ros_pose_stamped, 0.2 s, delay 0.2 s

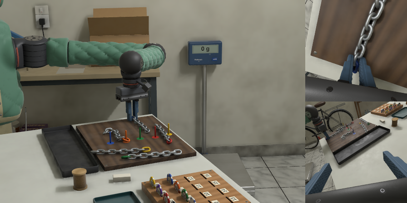R 687 -109 186, 46 80 -39, 85 -53 -7, 110. L 718 438 14, -1 -1 -100, 6 -100 1, 13. Camera 2372 -289 617, -86 42 -29, 45 89 -2
right_pose: {position: {x: 0.6872, y: -0.1093, z: 0.1862}, orientation: {x: -0.738, y: -0.389, z: -0.467, w: 0.294}}
right_gripper: {position: 0.1100}
left_pose: {position: {x: 0.7176, y: 0.4381, z: 0.0140}, orientation: {x: 1.000, y: 0.031, z: -0.003, w: 0.004}}
left_gripper: {position: 0.0131}

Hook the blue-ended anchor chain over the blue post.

right_pose: {position: {x: 0.6873, y: -0.1095, z: 0.1862}, orientation: {x: -0.737, y: -0.389, z: -0.468, w: 0.294}}
left_pose: {position: {x: 0.7343, y: 0.4381, z: 0.0534}, orientation: {x: 0.999, y: -0.017, z: 0.004, w: -0.042}}
left_gripper: {position: 0.0000}
